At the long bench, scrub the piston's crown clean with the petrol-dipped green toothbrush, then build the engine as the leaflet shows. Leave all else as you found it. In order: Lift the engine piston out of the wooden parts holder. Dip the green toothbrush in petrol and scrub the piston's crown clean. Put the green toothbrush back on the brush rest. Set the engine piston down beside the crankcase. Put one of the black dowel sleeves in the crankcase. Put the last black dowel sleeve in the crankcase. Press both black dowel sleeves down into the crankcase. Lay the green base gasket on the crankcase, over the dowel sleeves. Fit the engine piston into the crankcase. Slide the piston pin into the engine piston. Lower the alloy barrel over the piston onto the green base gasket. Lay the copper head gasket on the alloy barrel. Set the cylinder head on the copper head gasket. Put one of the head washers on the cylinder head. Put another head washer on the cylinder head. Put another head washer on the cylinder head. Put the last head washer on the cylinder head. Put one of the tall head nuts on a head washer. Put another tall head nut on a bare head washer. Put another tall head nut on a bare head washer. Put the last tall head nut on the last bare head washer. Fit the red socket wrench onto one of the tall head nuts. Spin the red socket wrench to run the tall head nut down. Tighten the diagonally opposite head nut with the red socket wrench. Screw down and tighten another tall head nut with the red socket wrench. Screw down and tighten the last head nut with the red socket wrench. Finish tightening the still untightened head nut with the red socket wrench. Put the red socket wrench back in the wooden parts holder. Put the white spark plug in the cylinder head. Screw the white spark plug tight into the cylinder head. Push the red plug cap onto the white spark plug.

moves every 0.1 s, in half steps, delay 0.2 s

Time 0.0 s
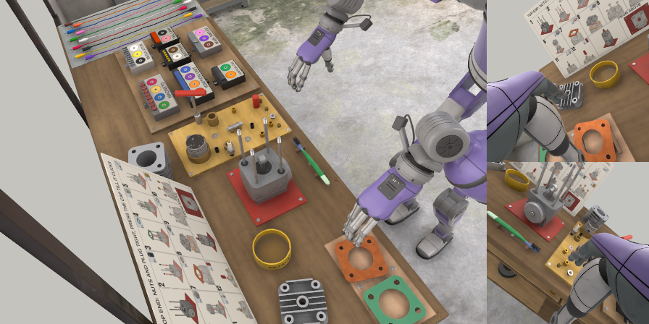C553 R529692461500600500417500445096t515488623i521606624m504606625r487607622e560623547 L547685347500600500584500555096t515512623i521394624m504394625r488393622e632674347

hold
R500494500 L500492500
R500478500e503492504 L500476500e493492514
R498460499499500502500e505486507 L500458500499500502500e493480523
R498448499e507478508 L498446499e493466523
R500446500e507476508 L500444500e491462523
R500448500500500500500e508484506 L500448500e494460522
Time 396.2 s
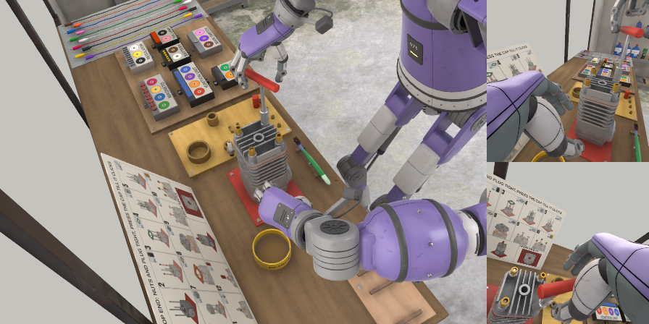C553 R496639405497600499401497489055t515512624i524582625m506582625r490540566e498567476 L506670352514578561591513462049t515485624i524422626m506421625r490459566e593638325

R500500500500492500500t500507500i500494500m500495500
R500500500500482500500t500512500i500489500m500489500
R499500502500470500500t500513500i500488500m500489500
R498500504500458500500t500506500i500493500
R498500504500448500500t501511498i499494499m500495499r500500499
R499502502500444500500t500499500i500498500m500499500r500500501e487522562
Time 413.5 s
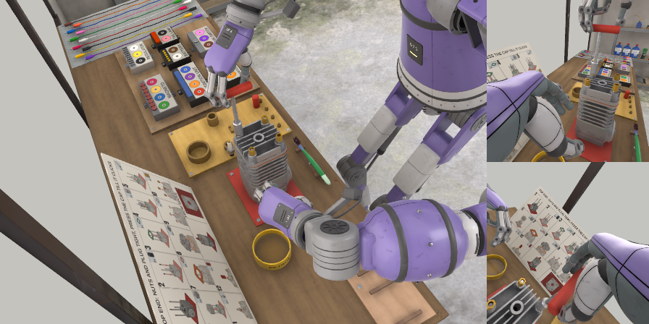C553 R482640397499600498424498435050t505514623i523574625m509584625r490541563e493574486 L506670352514578561591513462049t515485624i524422626m506421625r490459566e593638325

R494498498500552500500t511504501i500504501r500500497
R494498500502548501500t512503501i501503500m496496499r500501498
R496498500502546501500t513503501i501503500r500501499
R497498501500538500500t513503501m496497499r500500501
R497498501500528500500t514502502r500500503
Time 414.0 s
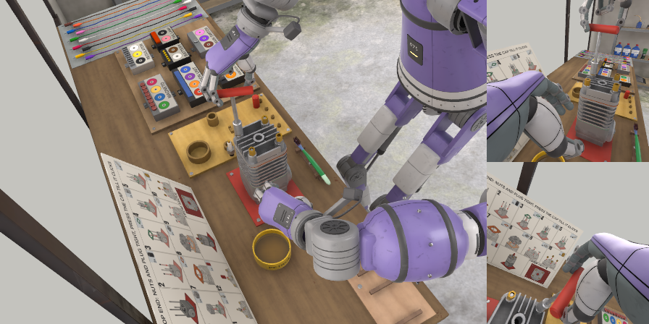C553 R481640396498600499403498474054t502512623i524579625m510584626r490541559e496570474 L506670352514578561591513462049t515485624i524422626m506421625r490459566e593638325

R497498501500518500500m496498500
Rr500500503e507492488
R499498502i500501500
Rt515502502r500499502
hold
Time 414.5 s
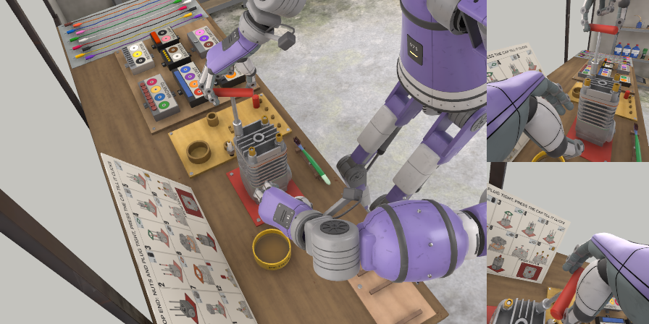C553 R481640396498600499401498488056t500511623i524581625m511583626r490541562e497569472 L506669352514578560591514462049t515485624i524422626m506421625r490459566e593638325

R499498502502514501500
R497498501502520501500
R497498501500530500500t514503501m495497499
R497498501500538500500t515504501i500499500r500500499
R496498498500540500500e504510465
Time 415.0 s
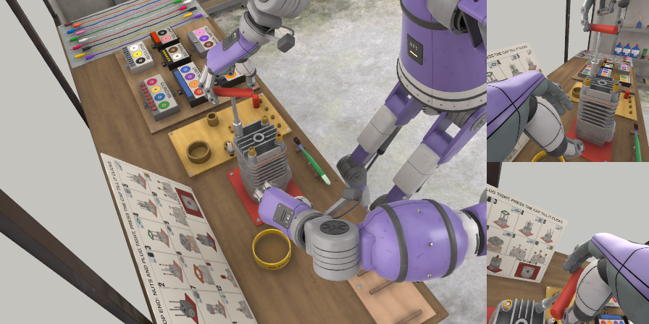C553 R480640396498600500400498494056t500511623i524581625m511583626r490540564e498569469 L506670352514578561591514462049t515485624i524422626m506421625r490459566e593638325

R496498498500540500500e499518467
R497498501500534500500t516503502
R497498501500524500500i500501500m495498500
Rt517502503
hold
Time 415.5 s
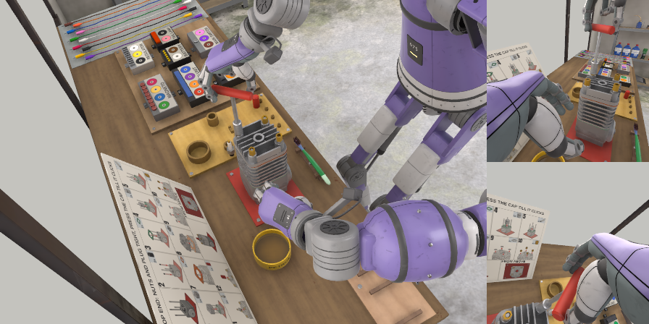C553 R480640396498600500402498521055t498511622i524580625m511583625r490540563e498572463 L506670352514578561591514462049t515485624i524422626m506421625r490459566e593638325

Rr500500501
R500498500
R500498500500510500500t518504502i499500500
R499498502500518500500t517508502i499498500m495496499r500501499
R497498501500526500500t518510502i499497500m495495499r500500497
R496498500502536501500t518507502i500498500m495496499r500500497
R496498500502544501500t519505502i500501500r500500497
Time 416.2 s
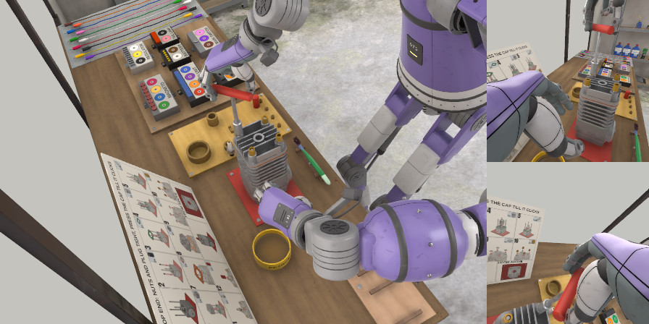C553 R480640396498600500404498527055t497511622i524580625m511583626r490541563e498572461 L506670352514578561591513462049t515485624i524422626m506421625r490459566e593638325

R496498500500542500500t519504503m495497500r500501498
R497498501500532500500t520503503r500501500
Rt521502503m495498499r500500501
Ri500502500r500500502
Rm494498499r500499502
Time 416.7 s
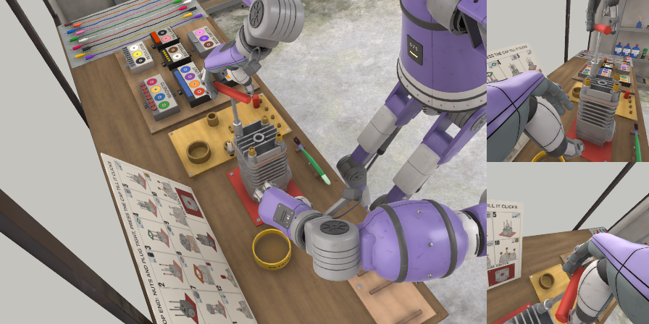C553 R479640395498600500413498549054t493512621i524579625m512583626r490541560e500573456 L506670352514578561591513462049t515485624i524422626m506421625r490459566e593638325

Rt522501504r500500502
Rr500500502
Rr500500502
R499496502
R497496503
hold
Rt522503503
R499496502t522507503i500499500m494496499r500500499
Rt521511502i499497500m494494499r500500497
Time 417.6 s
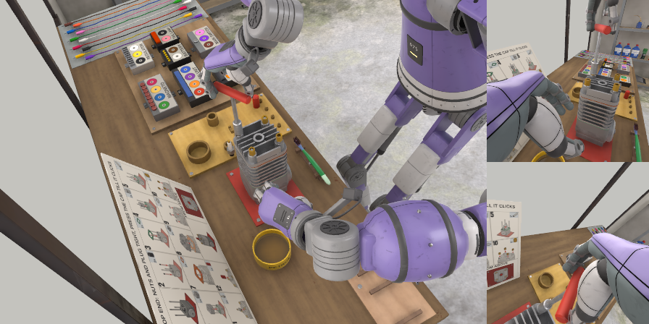C553 R479640395498600500413498549054t493512621i524580625m512583625r490541564e499573456 L506670352514578561591514462049t515485624i524422626m506421625r490459566e593638325

R499496502500514500500t521509503i499498500m494495499
R497496503500520500500t521506503i499500500m494496499r500500497
R497496503502526501500t522504503i500502500m494497499r500501498
R497496503502534501500t522503504
R495496502500536500500t522503504i500503500m494498500r500500501
R497496501500530500500t522502504
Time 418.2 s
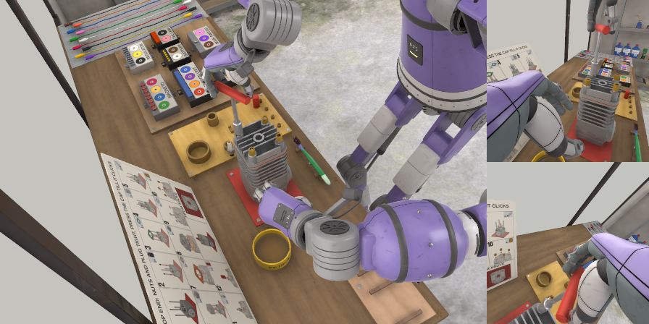C553 R479640396498600501419498558053t493512621i524578625m512583625r490542560e500574453 L506670352514578561591514462049t515485624i524422626m506421625r490459566e593638325

R497496501502522501500r500499502
Rr500500502
Rt524501504r500500502
R499498502500512500500m494499499
Rr500500501
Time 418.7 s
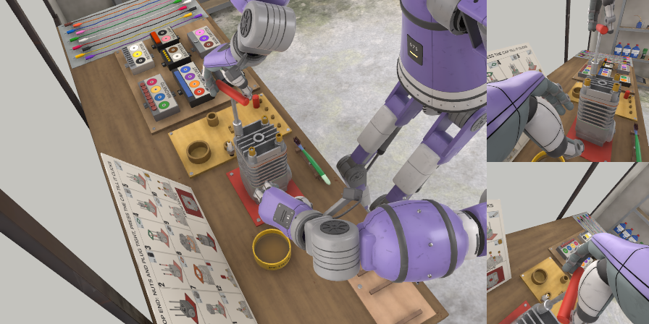C553 R478640395498600501425498566054t491512620i524579625m512583626r490541563e500575451 L506670352514578561591514462049t515485624i524422626m506421625r490459566e593638325

hold
R499496502500514500500i500502500r500500501
R497496501500520500500
R497496503503526499500
R497498503503530499500e509506478
R497498501500530500500
R497496501500526500500
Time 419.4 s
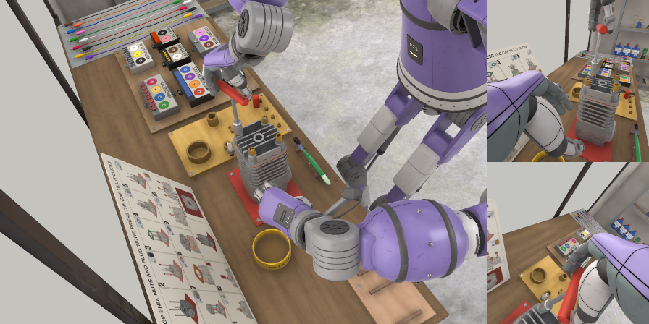C553 R478640396499600501429498571054t490512620i524580625m512583626r490541564e501576450 L506670352514578561591513462049t515485624i524422626m506421625r490459566e593638325

R497496501502520501500
hold
R499496502500514500500
hold
hold
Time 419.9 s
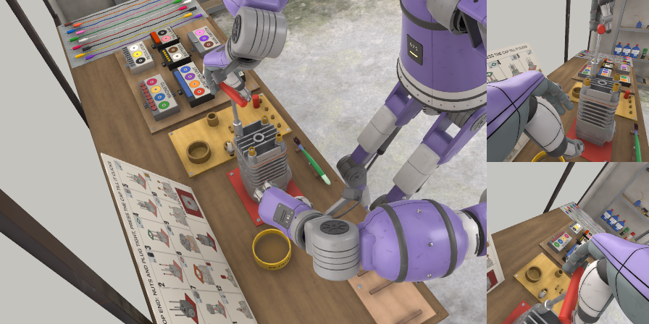C553 R478640396498600501436498577054t489512620i524580625m512583625r490541564e501577448 L506670352514578561591514462049t515485624i524422626m506421625r490459566e593638325

R497496501502520501500
R497496501502528501500
R497498501500530500500
R497498501501528498500
R497496501501524498500
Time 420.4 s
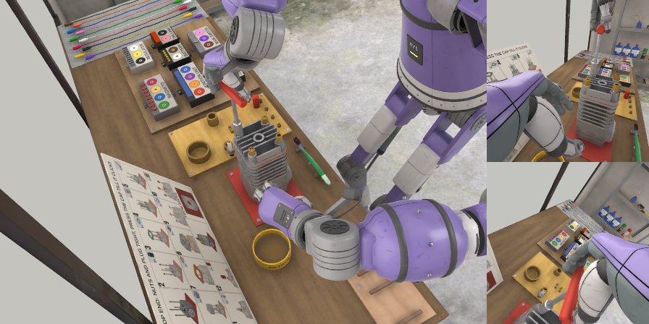C553 R477640396498600501442498581054t488512619i524580625m512583626r490541564e502578447 L506670352514578561591513462049t515485624i524422626m506421625r490459566e593638325

hold
hold
R497498501502518501500
R497498501502522501500
R497498501500524500500
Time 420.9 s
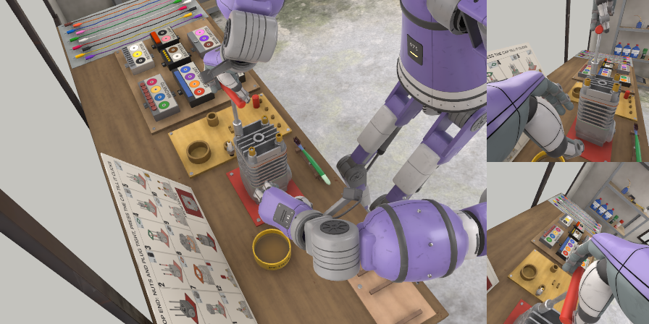C553 R477639396499600501447499585054t487512619i524580625m512583625r490541564e502579446 L506670352514578561591514462049t515485624i524422626m506421625r490459566e593638325

R497498501500524500500
hold
hold
R497496501501520498500e498516490
R497496501501526498500
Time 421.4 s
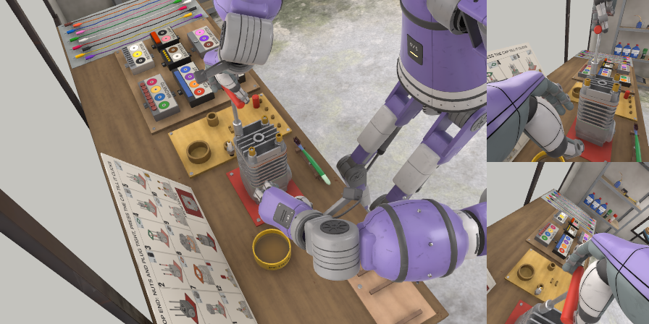C553 R477640396498600501453498588053t486513619i524580625m513583625r490541564e502579445 L506670352514578561591513462049t515485624i524422626m506421625r490459566e593638325

R497498501500526500500
R497498501502524501500
R497496501500522500500
hold
hold
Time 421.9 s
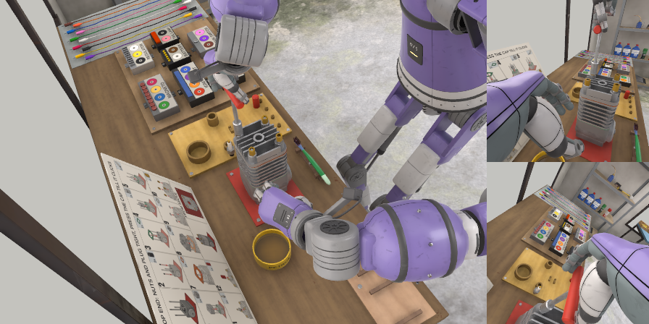C553 R477639396499600501461498592052t484514618i524580625m513583625r490541564e502582444 L506670352514578560591514462049t515485624i524422626m506421625r490459566e593638325

hold
R499498502503520499500
R497498501503526499500
R497498501503526499500
R497498501502526501500e509508484
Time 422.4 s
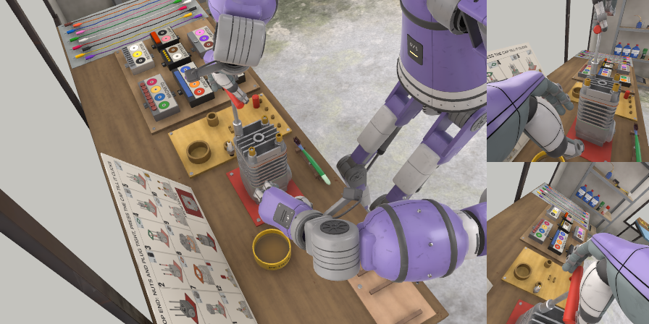C553 R477639396499600501464499593052t483514617i524580625m514583626r490541564e502582443 L506670352514578561591513462049t515485624i524422626m506421625r490459566e593638325

hold
hold
R501504503
hold
hold
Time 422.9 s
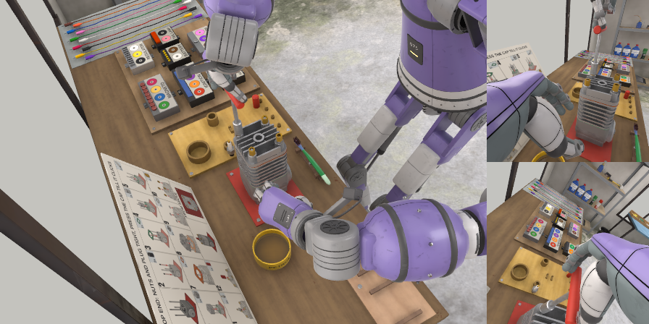C553 R476638396499600500470500595052t481514617i524580625m513583625r490541564e502582442 L506670352514578561591514462049t515485624i524422626m506421625r490459566e593638325

R501508503503518499500
R499508502503524499500e510508480
R497508501504526502500e515506480
R497506501504526502500e510512480
R499506502
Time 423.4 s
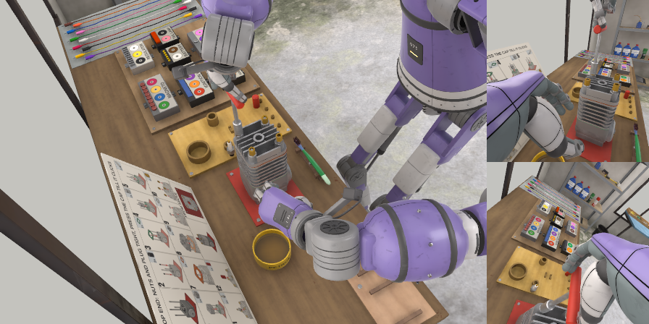C553 R476638396500600501474499597051t479515616i525579625m514583625r490541564e504582441 L506670352514578561591513462049t515485624i524422626m506421625r490459566e593638325

R499506502502518501500
Rt535501508i499499500m493496500
Rt511501501i500502500m498501501r500499502
Rm498503501
R513506501501504498500m497504501
